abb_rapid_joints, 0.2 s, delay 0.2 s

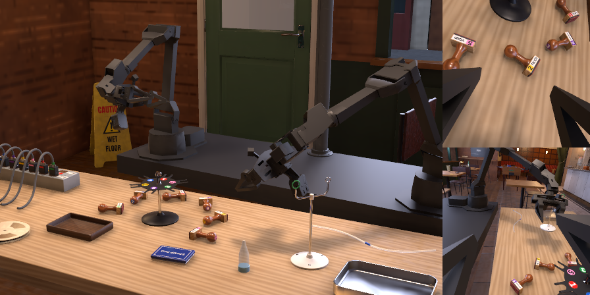R joints -8 -8 132 83 96 37, 320 -303 292, -2 100 -5, 94 3 33, 66. L joints 31 27 86 52 53 99, 457 84 138, -2 -72 -69, -99 -7 10, 58. Camera 1800 867 689, -81 -52 -28, -54 84 -1
T_ROB_R: MoveAbsJ [-7.8,-8.4,131.6,82.9,95.9,36.7], vmax, fine, tool0;
T_ROB_R: g_MoveTo 66.0;
T_ROB_L: MoveAbsJ [30.7,27.4,86.2,52.2,52.9,99.3], vmax, fine, tool0;
T_ROB_L: g_MoveTo 58.0;

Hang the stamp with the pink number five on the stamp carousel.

T_ROB_L: MoveAbsJ [35.2,44.8,63.3,35.9,49.8,115.0], vmax, fine, tool0;
